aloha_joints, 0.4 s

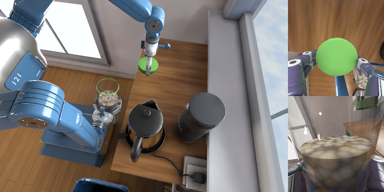R joints 112 -14 109 103 -81 -80, 440 65 4, -1 97 -23, 99 -2 -11, 75, tips 0 -48 145, 12 44 146, -12 44 146. L joints 137 4 80 1 -60 95, 604 238 111, -7 -7 -100, 14 -99 6, 89, tips 0 56 146, 12 -51 146, -12 -50 147. Torso joints 757. Camera 676 -246 722, -8 45 -89, 98 19 0
[2.391, 0.074, 1.395, 0.019, -1.046, 1.651, 0.71, 0.000, 0.056, 0.146, 0.012, -0.051, 0.146, -0.012, -0.050, 0.147, 1.959, -0.250, 1.897, 1.790, -1.422, -1.405, 0.59, 0.000, -0.048, 0.145, 0.012, 0.044, 0.146, -0.012, 0.044, 0.146, 0.757]

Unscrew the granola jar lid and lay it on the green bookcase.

[2.234, 0.100, 1.329, -0.075, -0.893, 1.228, 0.60, 0.000, 0.023, 0.142, 0.012, -0.024, 0.144, -0.012, -0.024, 0.144, 1.901, -0.226, 1.868, 1.789, -1.505, -1.491, 0.47, 0.000, -0.017, 0.140, 0.012, 0.018, 0.142, -0.012, 0.018, 0.142, 0.757]
